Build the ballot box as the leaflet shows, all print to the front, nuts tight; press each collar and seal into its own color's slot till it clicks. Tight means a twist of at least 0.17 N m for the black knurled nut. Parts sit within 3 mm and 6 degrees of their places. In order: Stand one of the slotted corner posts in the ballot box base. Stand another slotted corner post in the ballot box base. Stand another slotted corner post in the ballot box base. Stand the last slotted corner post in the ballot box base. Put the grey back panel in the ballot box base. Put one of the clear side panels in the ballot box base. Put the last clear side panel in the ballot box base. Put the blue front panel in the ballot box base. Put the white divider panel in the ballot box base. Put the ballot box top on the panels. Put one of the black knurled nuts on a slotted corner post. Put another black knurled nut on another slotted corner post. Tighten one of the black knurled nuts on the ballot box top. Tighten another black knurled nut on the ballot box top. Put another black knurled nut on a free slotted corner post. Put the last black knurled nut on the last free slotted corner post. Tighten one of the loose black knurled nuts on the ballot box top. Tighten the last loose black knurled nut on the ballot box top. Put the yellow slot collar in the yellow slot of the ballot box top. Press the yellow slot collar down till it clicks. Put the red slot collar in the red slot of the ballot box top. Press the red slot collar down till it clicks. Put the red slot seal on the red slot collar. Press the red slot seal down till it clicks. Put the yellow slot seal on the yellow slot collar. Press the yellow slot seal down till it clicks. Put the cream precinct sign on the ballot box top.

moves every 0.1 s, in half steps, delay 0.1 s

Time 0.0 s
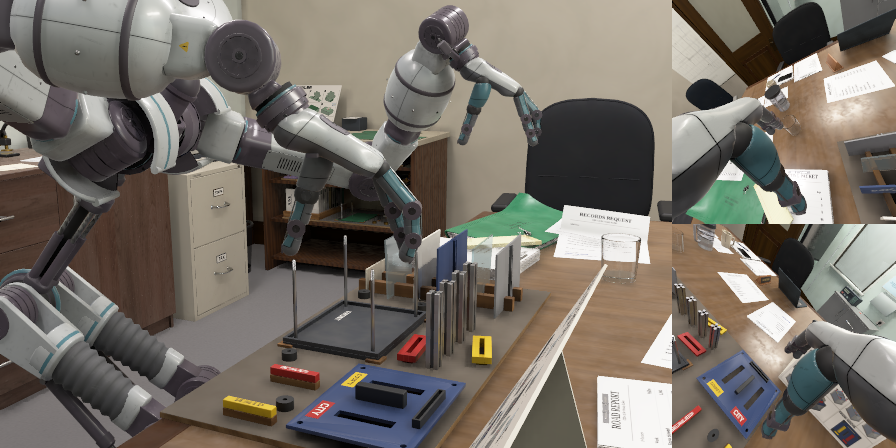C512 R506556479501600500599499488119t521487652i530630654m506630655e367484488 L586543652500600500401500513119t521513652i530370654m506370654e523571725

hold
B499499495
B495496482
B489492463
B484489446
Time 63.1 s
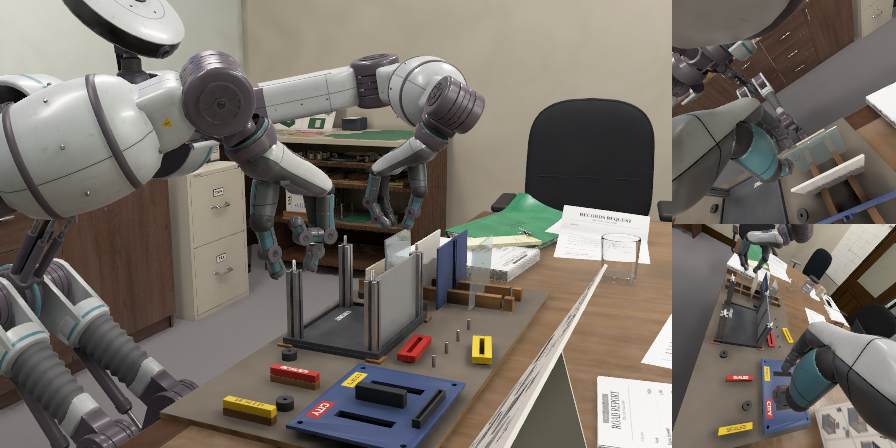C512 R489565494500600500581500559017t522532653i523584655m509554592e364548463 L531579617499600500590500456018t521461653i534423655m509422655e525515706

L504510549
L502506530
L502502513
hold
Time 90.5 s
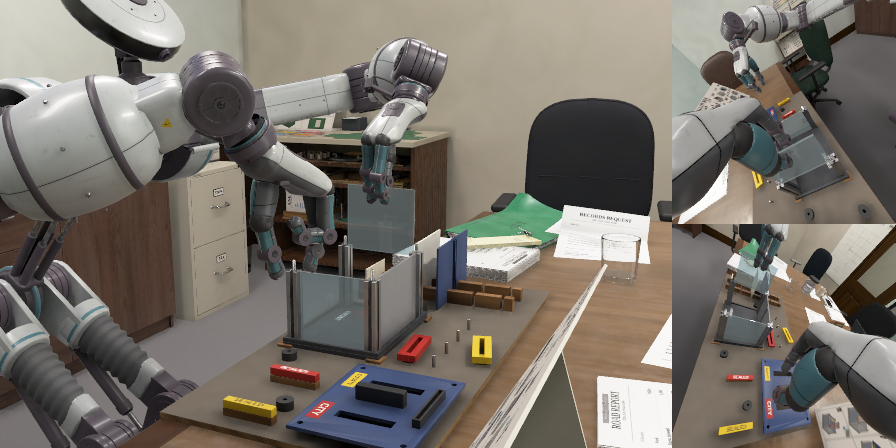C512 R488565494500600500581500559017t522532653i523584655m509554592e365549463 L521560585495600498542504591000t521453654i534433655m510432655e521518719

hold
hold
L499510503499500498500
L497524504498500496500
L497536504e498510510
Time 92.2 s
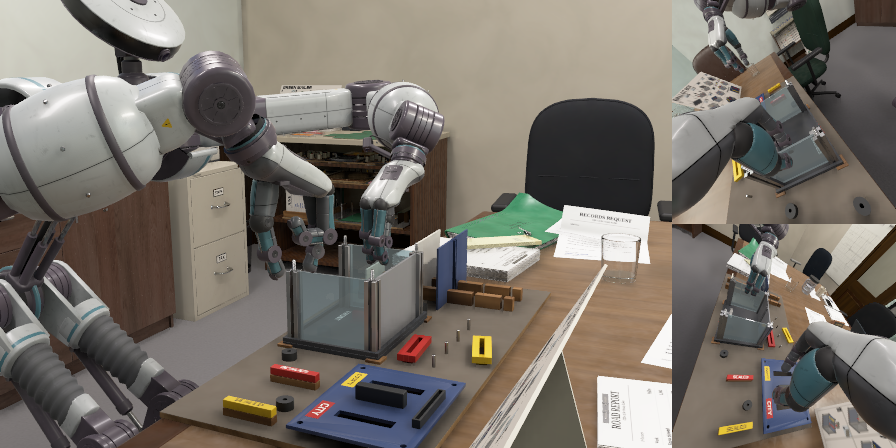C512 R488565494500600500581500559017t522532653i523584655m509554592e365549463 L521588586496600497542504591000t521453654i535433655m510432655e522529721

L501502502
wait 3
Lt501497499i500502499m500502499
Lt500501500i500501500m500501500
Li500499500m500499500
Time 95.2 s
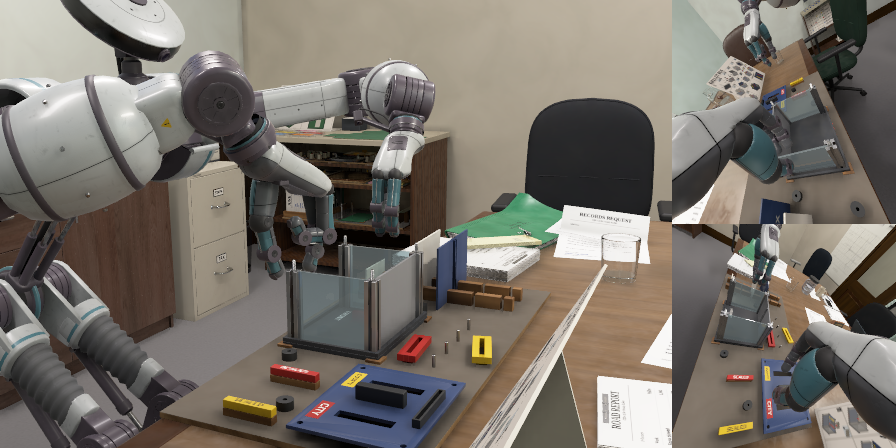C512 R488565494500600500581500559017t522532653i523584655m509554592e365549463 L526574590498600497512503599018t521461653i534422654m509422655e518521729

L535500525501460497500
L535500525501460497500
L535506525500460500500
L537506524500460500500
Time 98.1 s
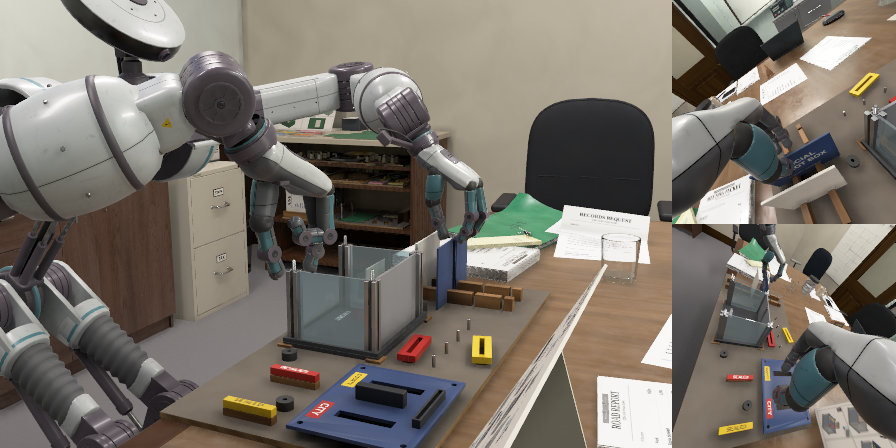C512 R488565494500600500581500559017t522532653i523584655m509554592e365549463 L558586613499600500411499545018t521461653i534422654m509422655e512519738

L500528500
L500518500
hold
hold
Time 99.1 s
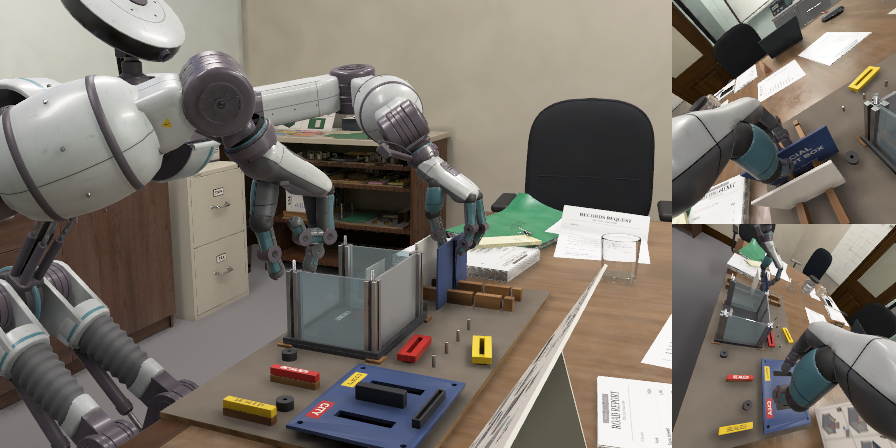C512 R488565494500600500581500559017t522532653i523584655m509554592e365549463 L558591613499600500411499545016t521460653i534424654m509424655e513520738

Lt500496500i500505500m500505500
Lt500497500i500505500m500505500
Lt500497500i500505500m500505500
Lt500496500i500505500m500506500
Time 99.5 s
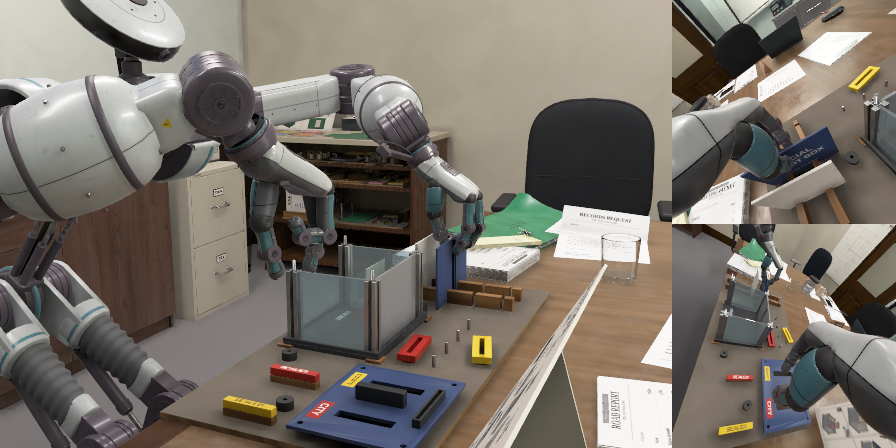C512 R488565494500600500581500559017t522532653i523584655m509554592e365549463 L558591613499600500411499545005t522456653i534429655m509431655e513520738

Lt500501500i500501500m500502500
Lt500497499i499501499m500501499
Lt500494498i499502499m500501498
L500494500
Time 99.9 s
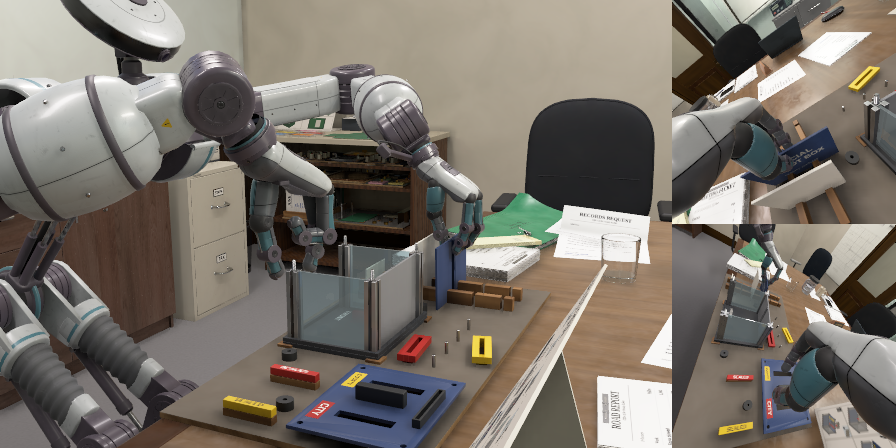C512 R488565494500600500581500559017t522532653i523584655m509554592e365549463 L558591613499600500411499545003t522455653i533431655m509433655e513520738

L500480500t500494498i500503499m500503498
L500462500m500503499
L500450500
L500436500
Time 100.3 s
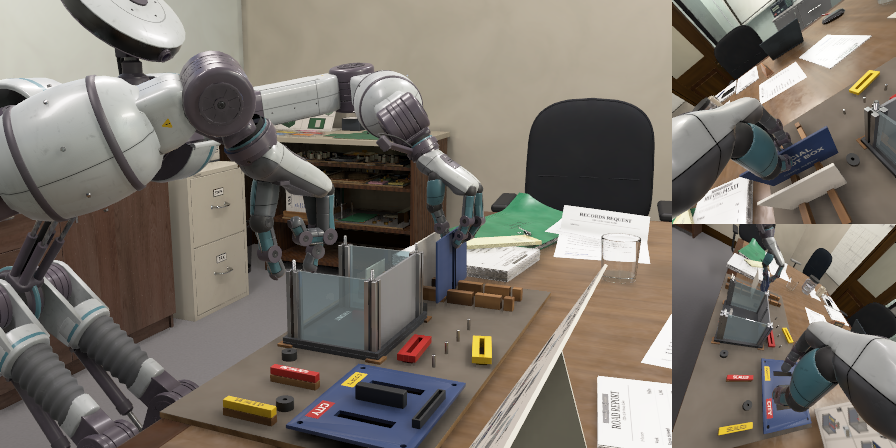C512 R488565494500600500581500559017t522532653i523584655m509554592e365549463 L558586613499600500411499545002t522454653i534431654m509433654e512519738

L500420500e494470501
L495406498e492458497
L485398492e493454495
L465408479499500498500e498464487
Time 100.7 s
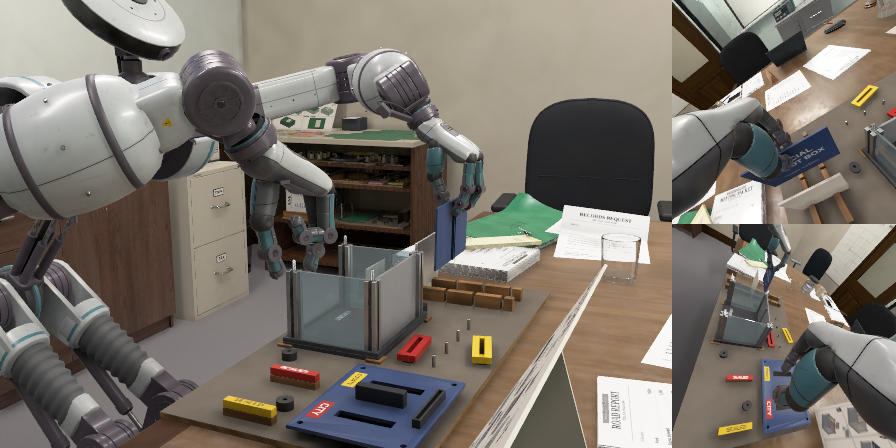C512 R488565494500600500581500559017t522532653i523584655m509554592e365549463 L557567612499600500411499545002t522454653i534431654m509433655e511512739

L441424462e511486477
L420450450e518488464
L410466444498500501500e519480453
L408472440e516464447
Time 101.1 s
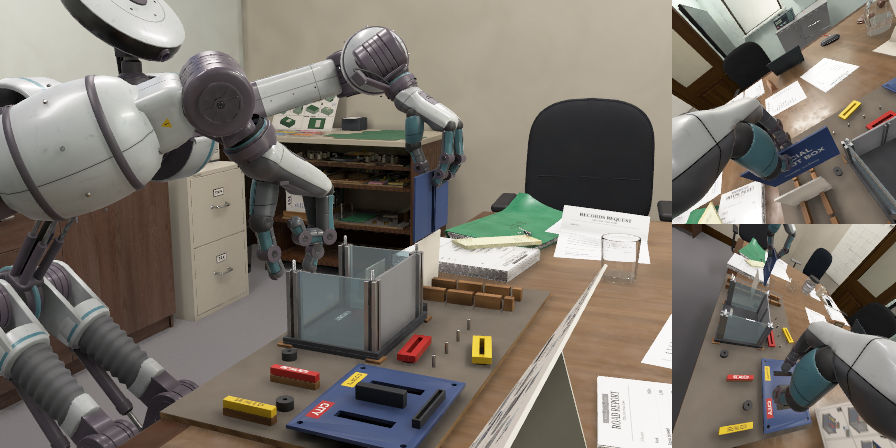C512 R488565494500600500581500559017t522532653i523584655m509554592e365549463 L545555605500600499411501545002t522454653i534431654m509433655e512509734

L406476441e516462443
L406478441500500500500e523476433
L406478440e528490426
L406480441498500501500e523484420
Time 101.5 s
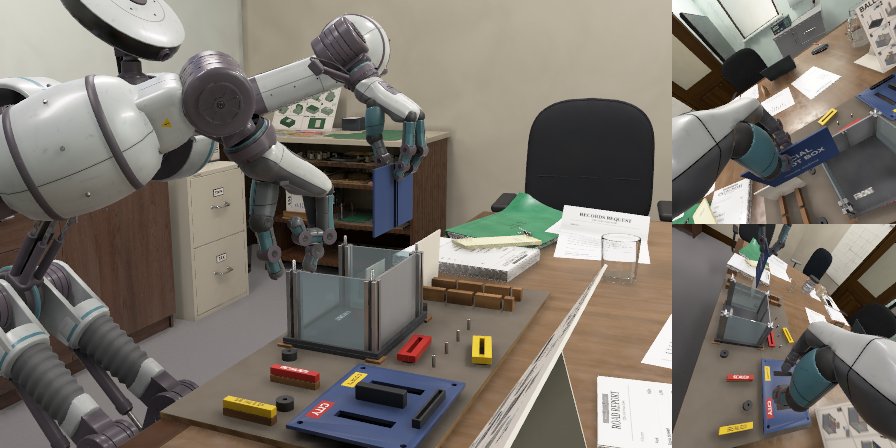C512 R488565494500600500581500559017t522532653i523584655m509554592e365548463 L523550591501600498411502545002t522454653i534431654m509433655e518502719

L406480441e516468419
L406482441497500499500e511460419
L405488442e508458411
L416504448e507470414
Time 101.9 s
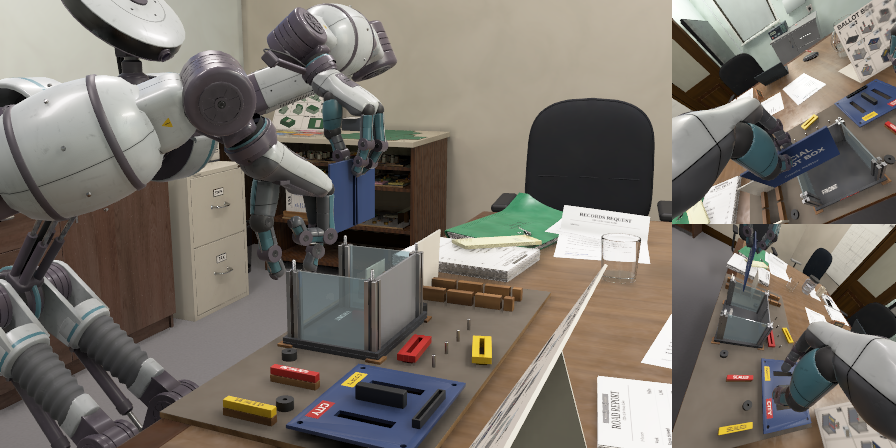C512 R488565494500600500581500559017t522532653i523584655m509554592e365548463 L504547579502600496410503544002t522454653i534431654m509433655e520495702

L435522458e507484428
L458530474t501495499i499503499
L480528487
L494520496
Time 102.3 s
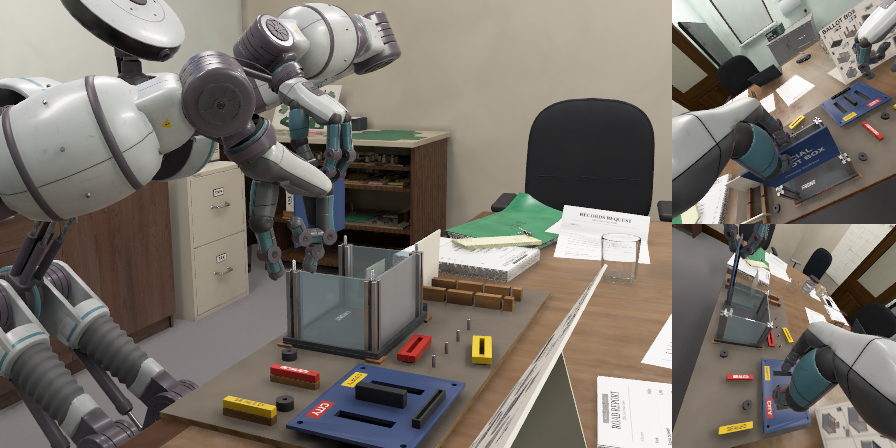C512 R488565493500600500581500559017t522532653i523584655m509554592e365549463 L495551573502600497410503544002t522454653i534431654m509433655e522494691

hold
hold
hold
hold
hold
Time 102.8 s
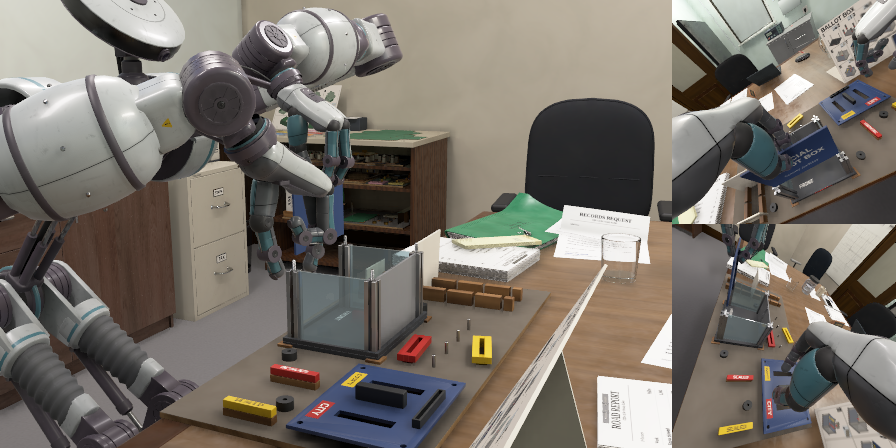C512 R488565494500600500581500559017t522532653i523584655m509554592e365549463 L494553573501600496411503545002t522454653i534431654m509433655e522494691

hold
Lt500495499
hold
hold
hold
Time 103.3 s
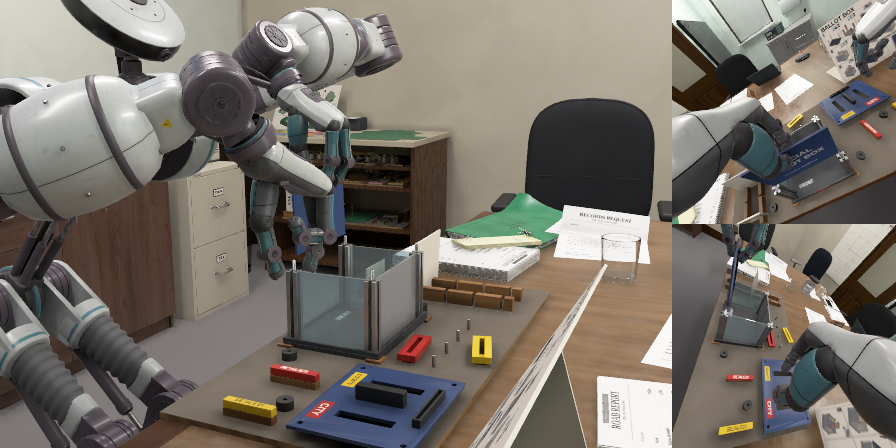C512 R488565494500600500581500559017t522532653i523584655m509554592e365549463 L494553573501600496411503545002t522455653i534431654m509433655e522494691

hold
L500500500499500498500
hold
hold
hold
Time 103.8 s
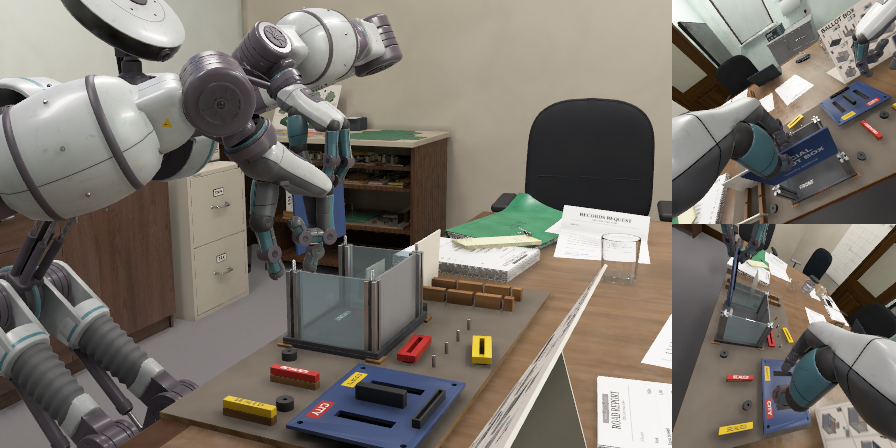C512 R488565494500600500581500559017t522532653i523584655m509554592e365549463 L495553573502600496411504545002t522454653i534431654m509433655e522494691

L497502504
L496504506500502500500
L496506504
L499508503
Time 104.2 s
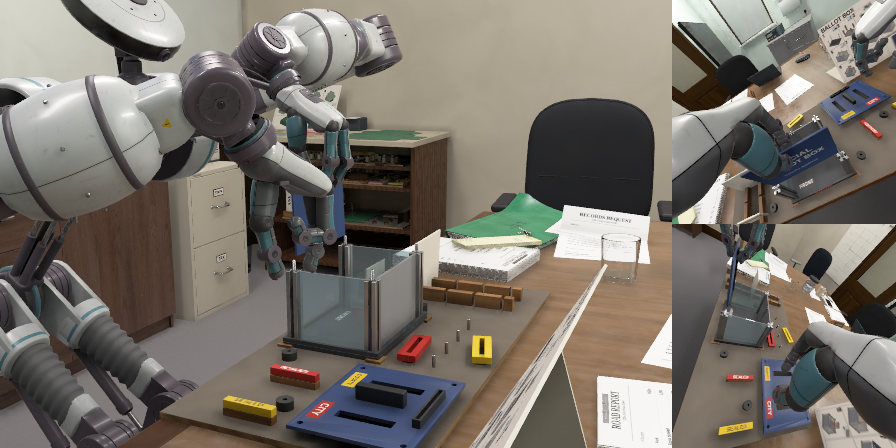C512 R488565494500600500581500559017t522532653i523584655m509554592e365549463 L494553574502600496411504545002t522454653i534431654m509433655e522495691

L500514500
L502518499
L500518500
L500514500
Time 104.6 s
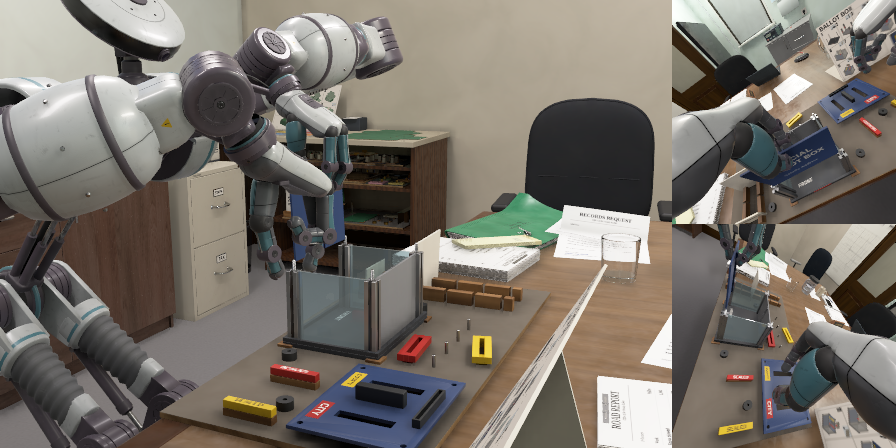C512 R488565494500600500581500559017t522532653i523584655m509554592e365549463 L494556574502600496411504545002t522454653i534431654m509433655e523496691

hold
L500502500
hold
hold
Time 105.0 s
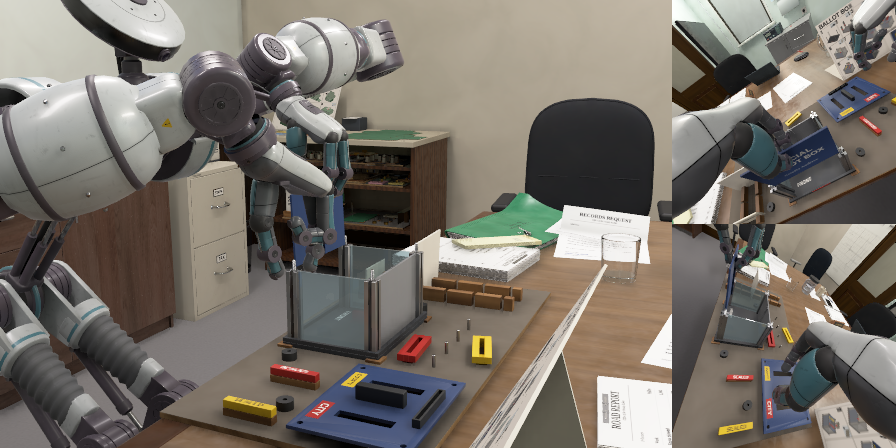C512 R488565494500600500581500559017t522532653i523584655m509554592e365549463 L494558574502600496411504545002t522454653i534431654m509433655e523497691

hold
L498500501
L498500501498500501500
L498502501
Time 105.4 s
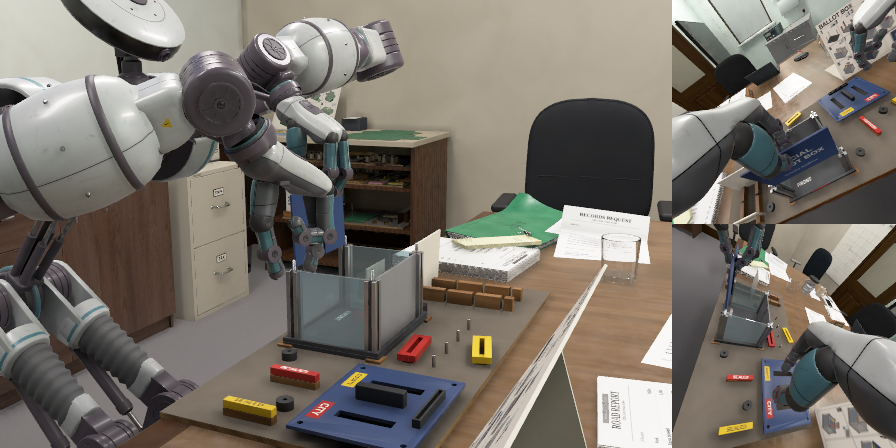C512 R488565494500600500581500559017t522532653i523584655m509554592e365549463 L494558574502600496411504545002t522454653i534431654m509433655e523498691

L500504500
L501504502
L502502504
L502504504e497496504
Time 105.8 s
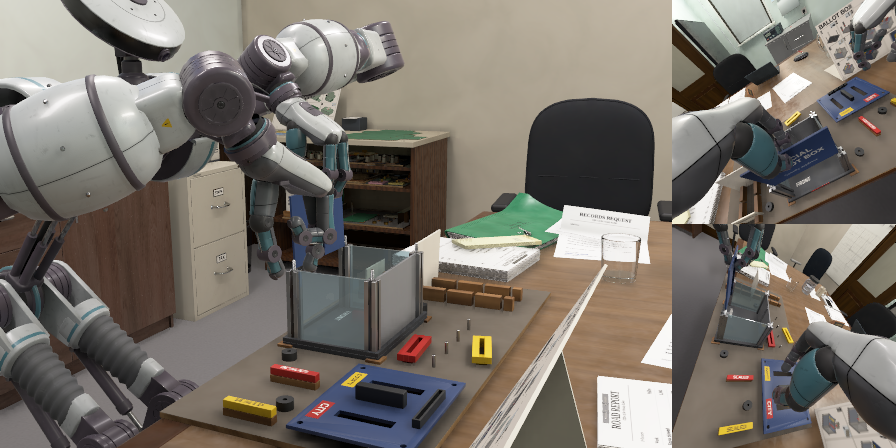C512 R488565494500600500581500559017t522532653i523584655m509554592e365549463 L494559574502600495411504545002t522454653i534431654m509433655e523498691

L501506502
L499506498502500499500
L498504496
L498502496502500499500
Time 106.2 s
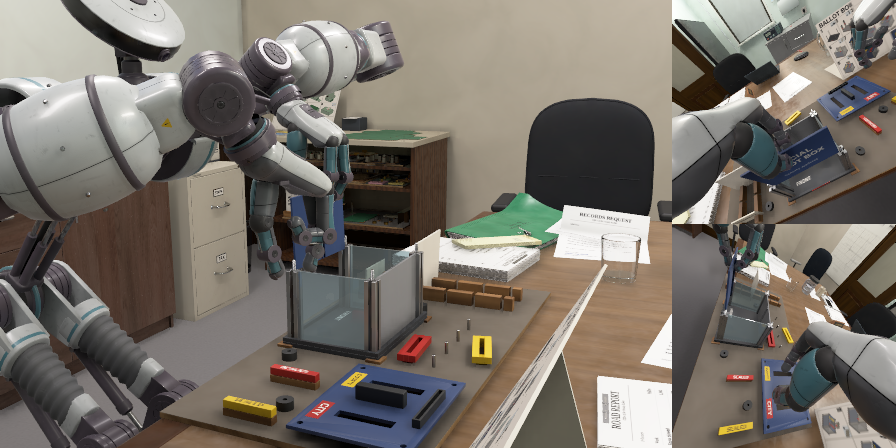C512 R488565494500600500581500559017t522532653i523584655m509554592e365549463 L494560574502600496411504545002t522454653i534431654m509433655e523498691

hold
L498500501
hold
hold
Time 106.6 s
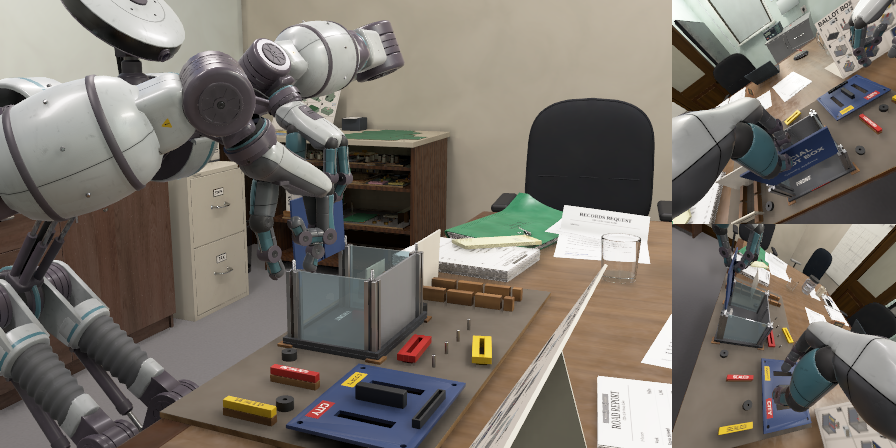C512 R488565494500600500581500559017t522532653i523584655m509554592e365549463 L494560574502600496411504545002t522454653i534431654m509433655e523498690

hold
L501510497
L503522496502500499500
L504536496502498499500
L507544496
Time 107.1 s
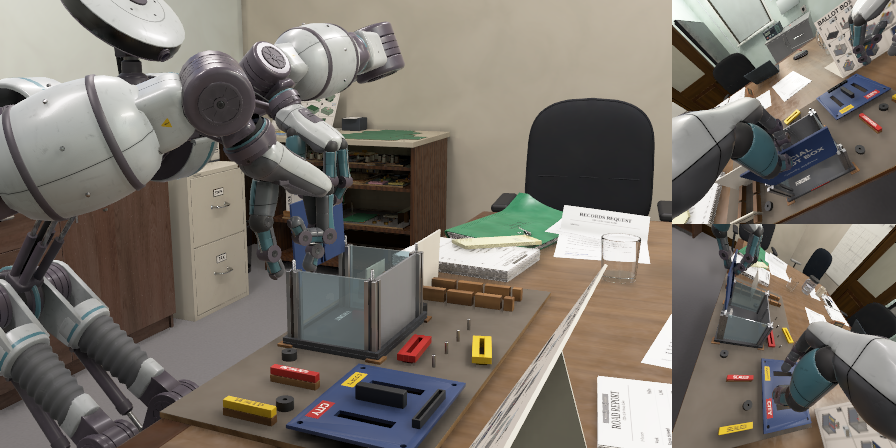C512 R488565494500600500581500559017t522532653i523584655m509554592e365549463 L494563573503600497411504545002t522454653i534431654m509433655e524500689

L505550497e509526491
L503552501e506524490
L500556500e509528491
L500556500e508532489
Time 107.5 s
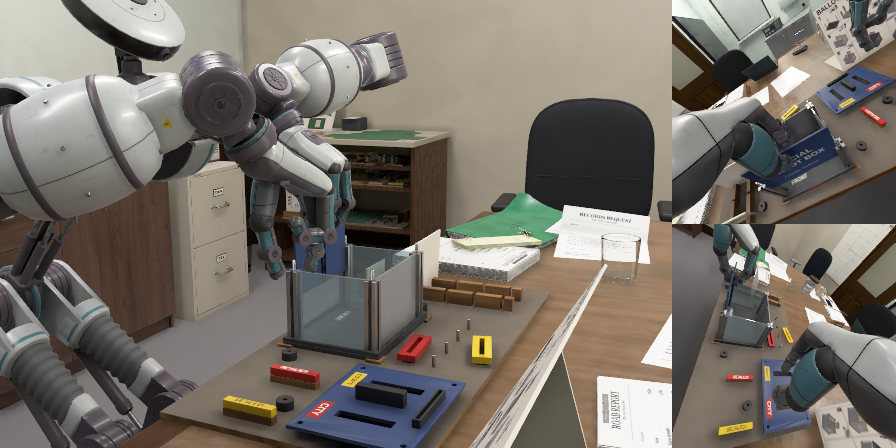C512 R488565494500600500581500559017t522532653i523584655m509554592e365548463 L495573573503600497411504545002t522454653i534431654m509433655e526505687

L500554500e506526490
L500548500
L500542500
L500534500
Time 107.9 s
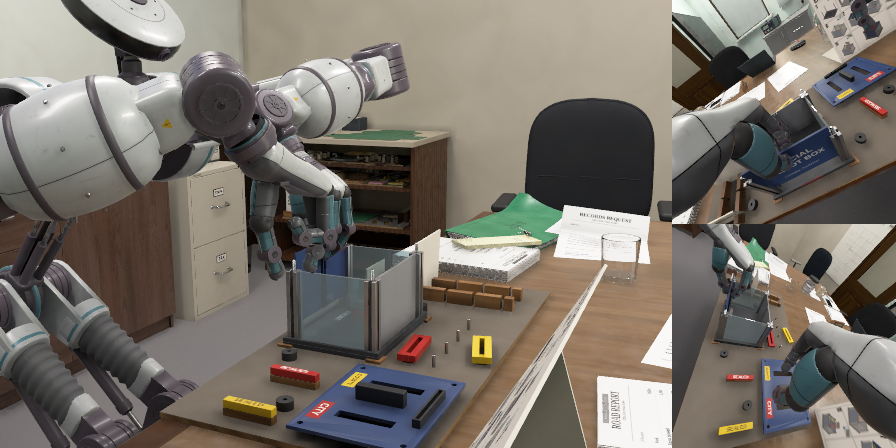C512 R488565494500600500581500559017t522532653i523584655m509554592e365549463 L495584573503600497411504544002t522454653i534431654m509433655e527511685

L500524500
L498516501
hold
hold
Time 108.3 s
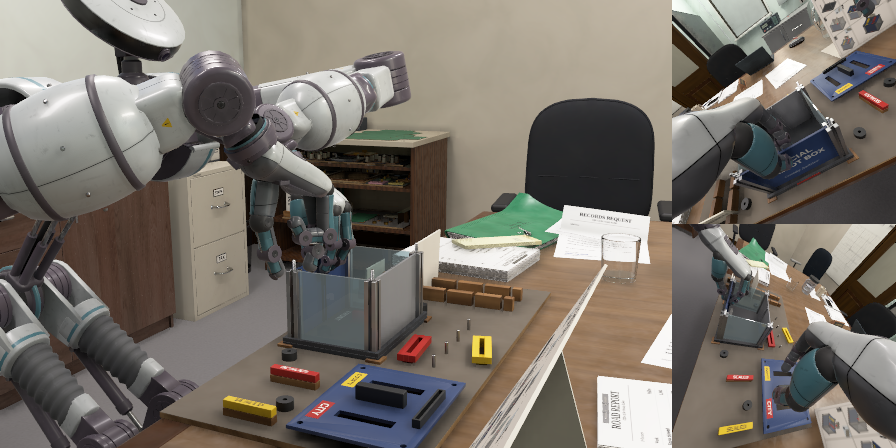C512 R488565494500600500581500559017t522532653i523584655m509554592e365548463 L495589573503600497411504545002t522454653i534431654m509433655e528513684

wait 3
Lt500498499i500502499m500501499
Lt500499500i500501500m500501500
Lt500501500i500499500m500499500
hold
Lt500501500i500499500m500498500
Lt500502500i500498500
Lt500505500i500494500m500494500
Lt500506500i500493500m500491500
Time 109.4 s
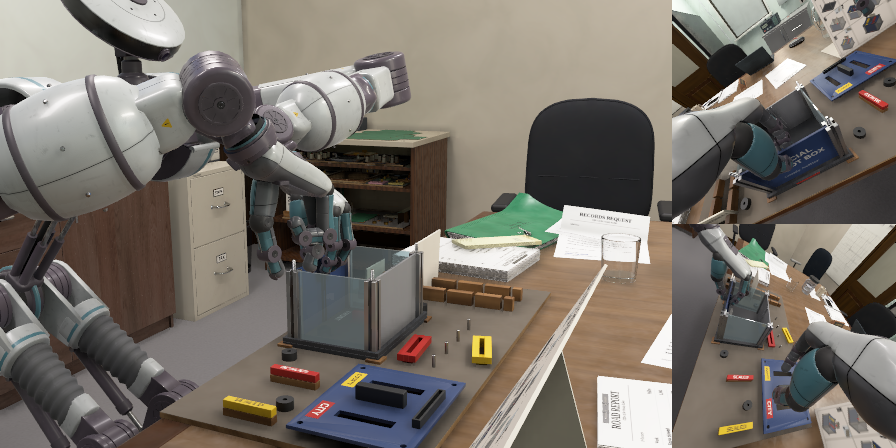C512 R488565494500600500581500559017t522532653i523584655m509554592e365549463 L495588573503600497411504544007t521457653i534429655m509430655e528513684

Lt500504500m500493500
hold
hold
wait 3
L500486500
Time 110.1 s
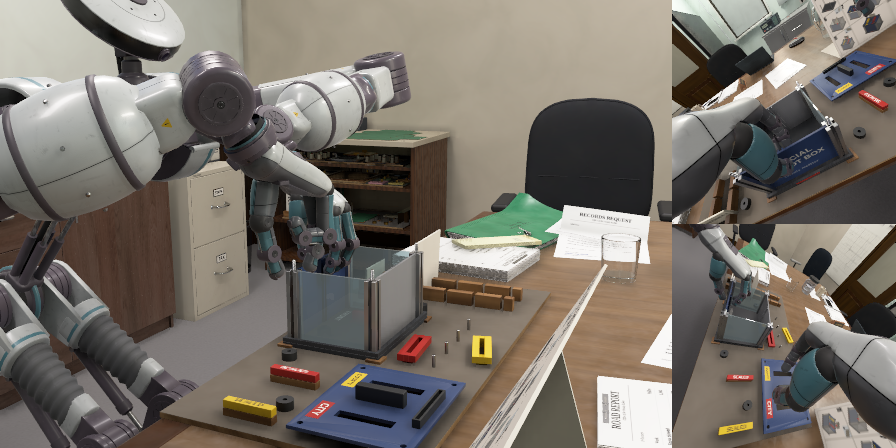C512 R488565494500600500581500559017t522532653i523584655m509554592e365549463 L495588573503600497411504545018t521461653i534423655m509422655e528513684

L500470500
L501452502e492466511
L505444506
L530442525501500502500
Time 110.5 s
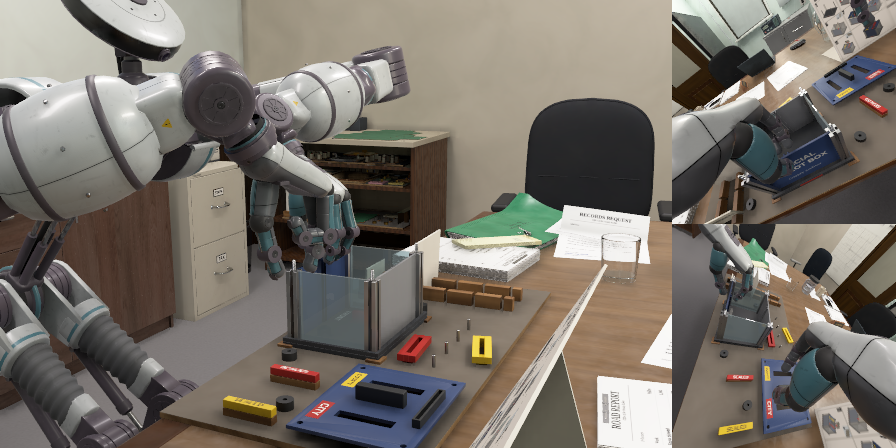C512 R488565494500600500581500559017t522532653i523584655m509554592e365549463 L495580573503600497411504545018t521461653i534423655m509422655e527508687

L557454548
L578476568501500502500e481504616
L587494577501500502500e477518621
L590508578e473526622
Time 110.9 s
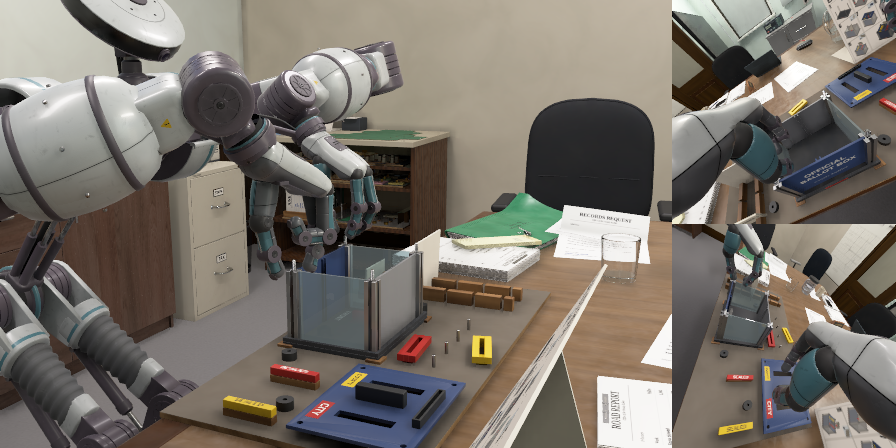C512 R489565494500600500581500559017t522532653i523584655m509554592e365549463 L509574585502600498411502545018t521461653i534423655m509422655e523509708

L590514578503500501500e471532613
L590516578e466532604
L590514578501500502500e463532601
L589516577e461532593
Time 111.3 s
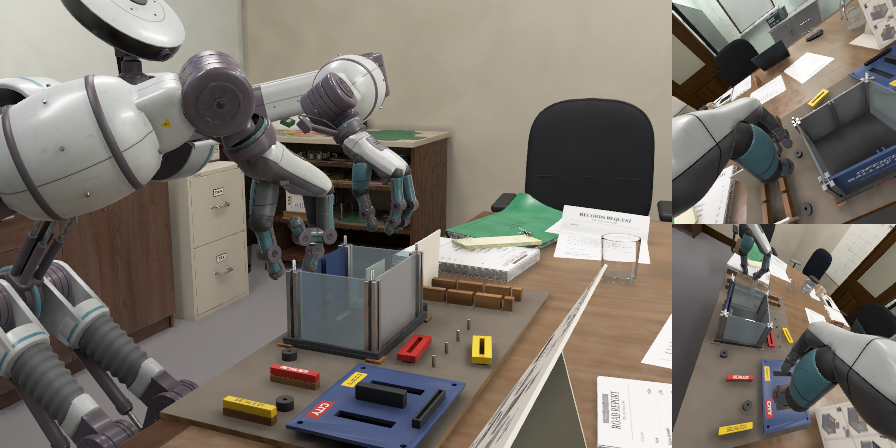C512 R488565494500600500581500559017t522532653i523584655m509554592e365549463 L527577601500600499411501545018t521461653i534423655m509422655e516515729

L586516576e460528582
L577514567502500499500
L563510556
L544508539
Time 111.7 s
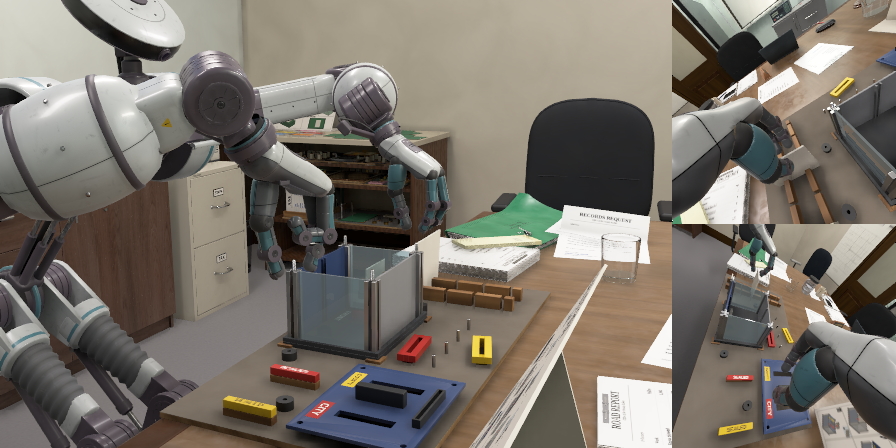C512 R488565494500600500581500559017t522532653i523584655m509554592e365548463 L542580615500600500411500545018t521461653i534423655m509422655e509520743

L528504524500500500500
L513502509
hold
hold
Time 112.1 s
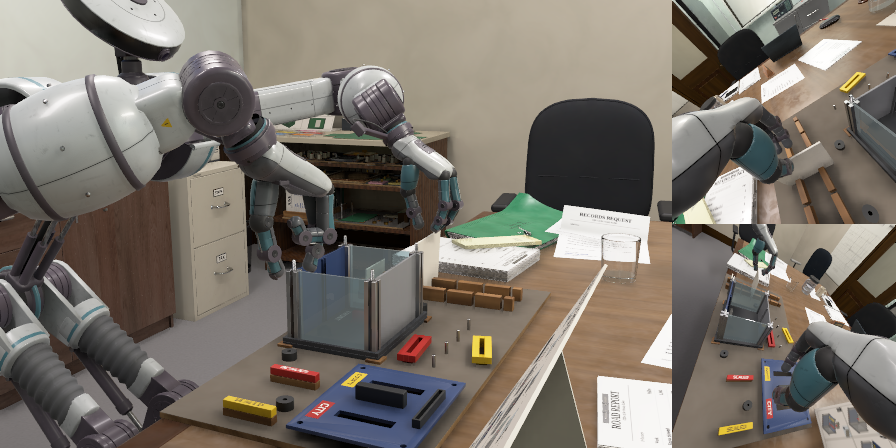C512 R488565494500600500581500559017t522532653i523584655m509554592e365548463 L546580618500600500411500545018t521461653i534423655m509422655e508522746

hold
hold
L500504500
L500510500501498502500
L500522500
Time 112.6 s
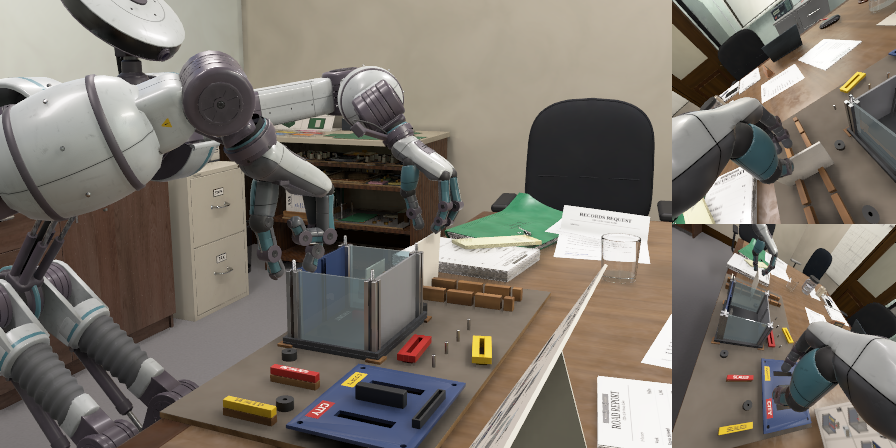C512 R488565494500600500581500559017t522532653i523584655m509554592e365548463 L546581618500600500411500545018t521461653i534423655m509422655e508522746

L500530500
L500534500e502508499
L500534500e502506499
L500528500
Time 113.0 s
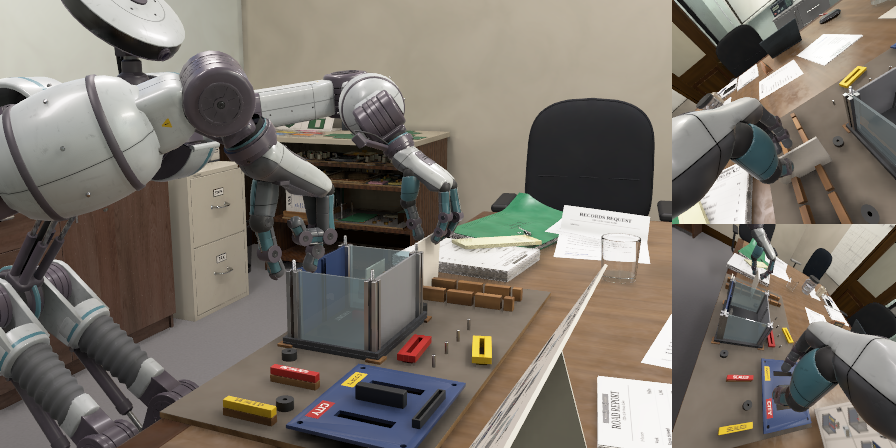C512 R488565494500600500581500559017t522532653i523584655m509554592e365548463 L546588618499600500410499544018t521461653i534423655m509422655e509524745

L500520500
L500510500
L500504500
hold
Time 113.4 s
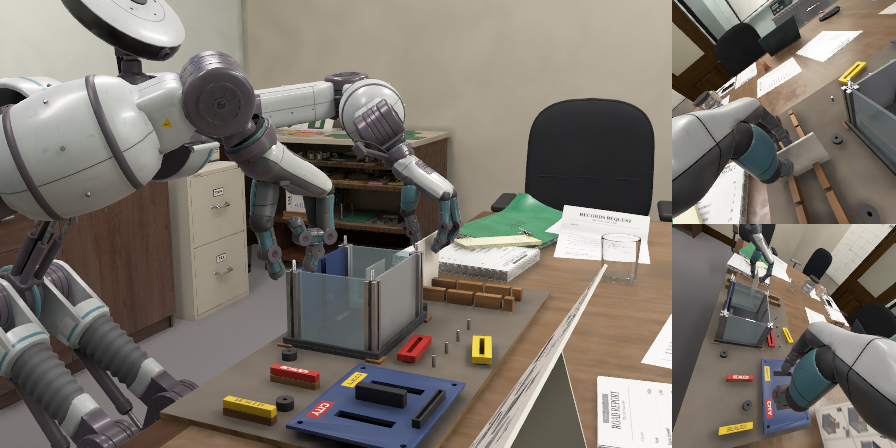C512 R488565494500600500581500559017t522532653i523584655m509554592e365548463 L546591618499600500410499544018t521461653i534423655m509422655e509525745

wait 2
Lt500496500i499504500m500504500
Lt500494500i499505500m500506500
Li500506500
Lt500495500i500506500m500506500
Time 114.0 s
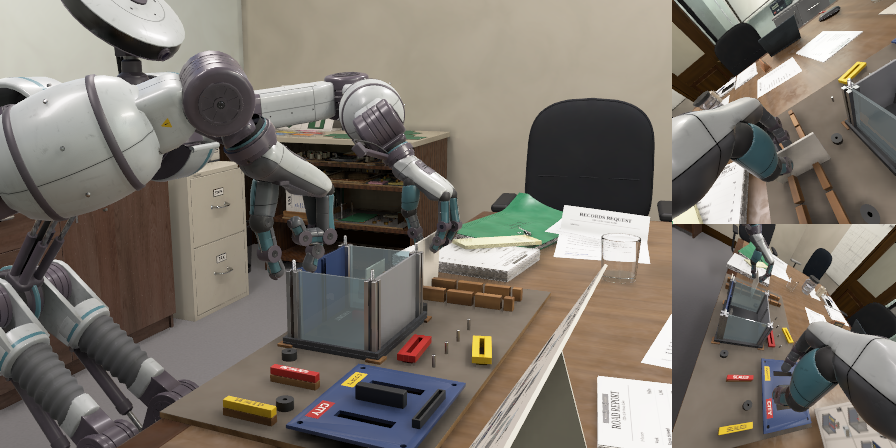C512 R488565494500600500581500559017t522532653i523584655m509554592e365548463 L546590618499600500410499544010t521457653i533426655m509427655e509525745

Lt500496500i500506500m500506500
Lt500496500i500506500m500506500
Lt500498500i500505500m500505500
Lt500496499i500501499m500502499
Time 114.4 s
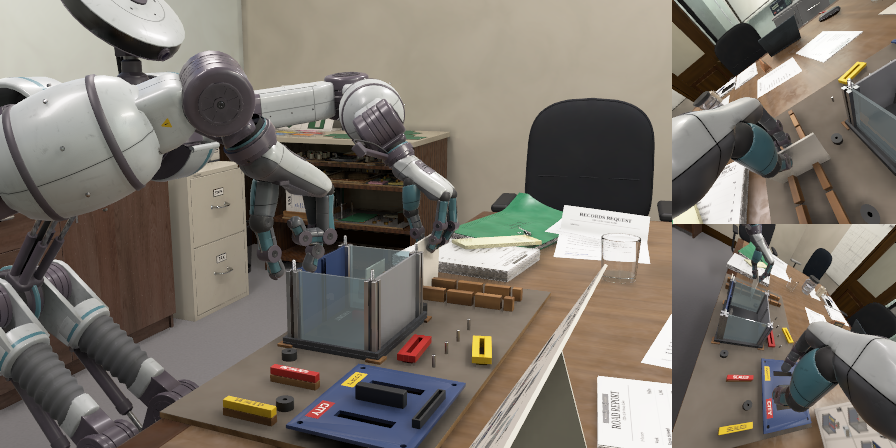C512 R488565494500600500581500559017t522532653i523584655m509554592e365548463 L546590618499600500410499544001t521455654i534433655m509433656e509525745

Lt501493497i499501498m499502497
Lm499501498
L500492500t501492498i499505499m499505498
L500476500
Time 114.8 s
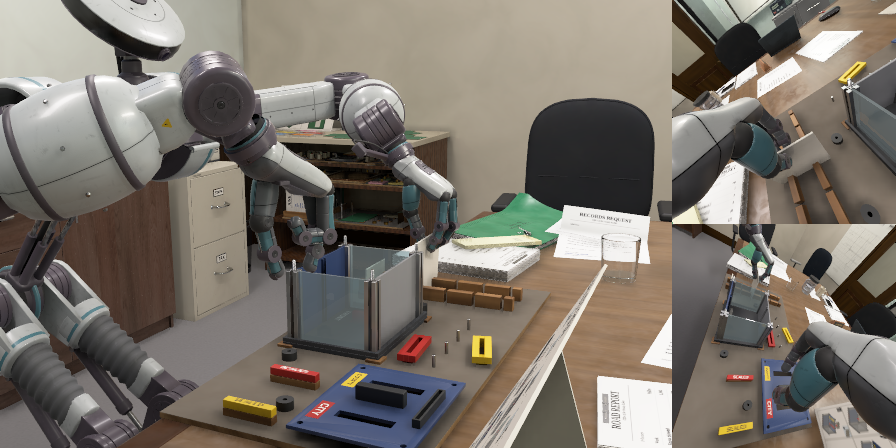C512 R488565494500600500581500559017t522532653i523584655m509554592e365548463 L546590618499600500410499544000t521453653i534432654m509432655e509525745

L500460500500502500500
L500448500
L500440500500510500500e491478509
L500434500500524500500e486478516
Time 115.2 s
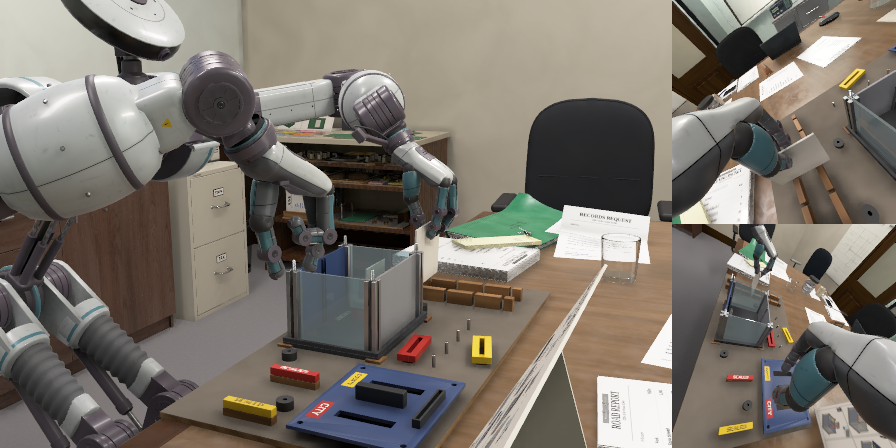C512 R488565494500600500581500559017t522532653i523584655m509554592e365548463 L546581618499600500412499547000t521454654i534433655m509433655e508522746

L500426500499534498500e481478520
L500422500497538499500
L494424492498540501500
L484432477498542501500
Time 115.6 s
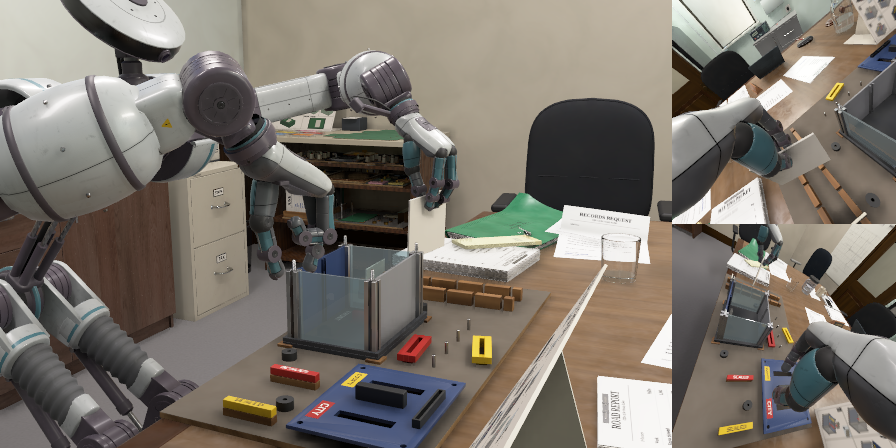C512 R488565494500600500581500559017t522532653i523584655m509554592e365549463 L546566618500600499426500568000t521454654i534433655m509433655e505518750

L473444460498542501500
L465458448498540501500
L459470440498540501500e522480463
L457478436498542501500
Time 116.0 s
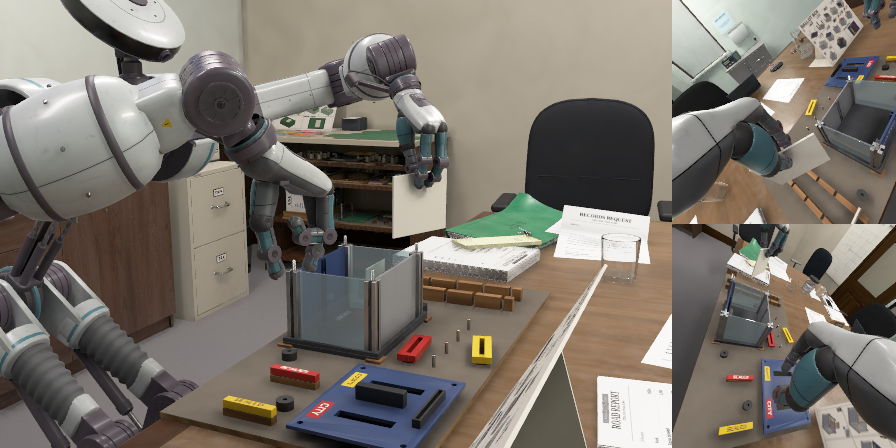C512 R488565494500600500581500559017t522532653i523584655m509554592e365549463 L539556608500600499449501586000t521454654i534433655m509433655e508515744

L456480437498542501500
L455486435498542501500
L457486434498540501500e529492446
L457488434499540503500e529490441
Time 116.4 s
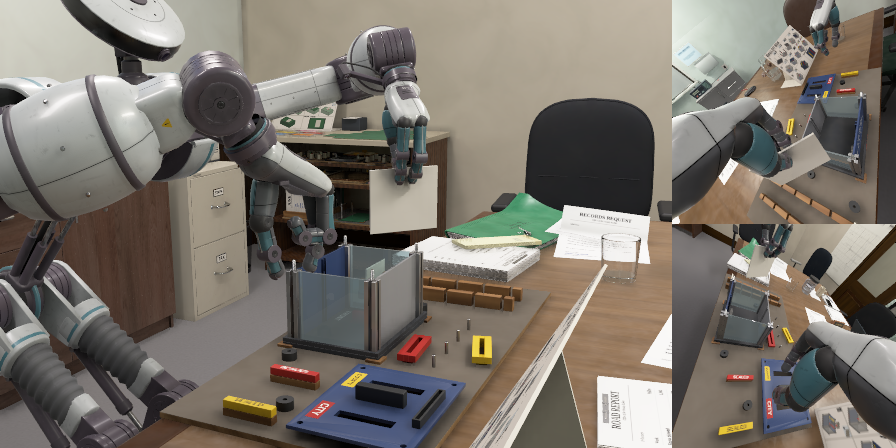C512 R488565494500600500581500559017t522532653i523584655m509554592e365549463 L530553595499600498476502597000t521454654i534433655m509433655e514513734

L455488435499540503500e530496438
L457488434499542503500e531502436
L457488434496542502500e529502432
L457492434496540502500e527502429
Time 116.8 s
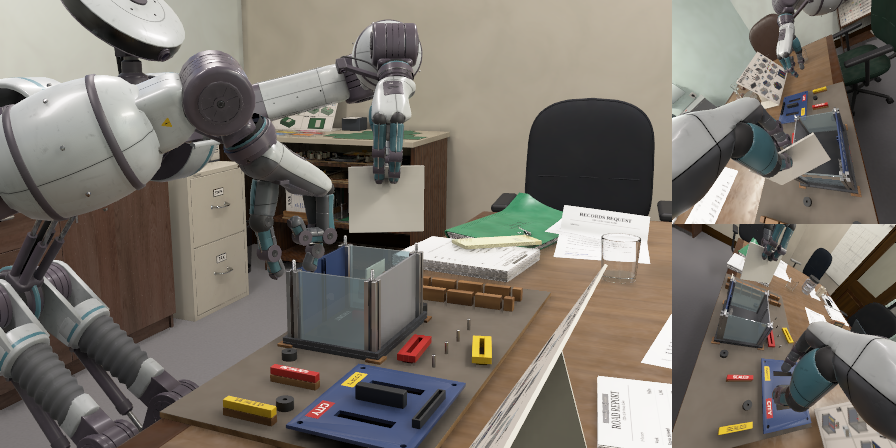C512 R488565494500600500581500559017t522532653i523584655m509554592e365549463 L521550582498600498505503600000t521454654i534433655m509433655e520512721

L457496434499540503500e527504424
L455504435499540503500e527514420
L461514443499538503500e524520426
L472526456498532501500e519524439
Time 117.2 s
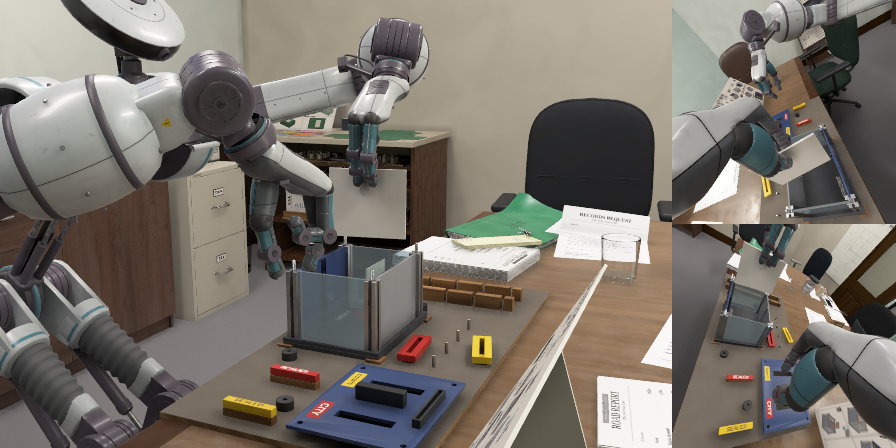C512 R488565494500600500581500559017t522532653i523584655m509554592e365549463 L512551569496600498533504594000t521454654i534433655m509433655e525514705

L482528473498524501500e513522458
L492526488500516500500
L497520499500508500500
hold
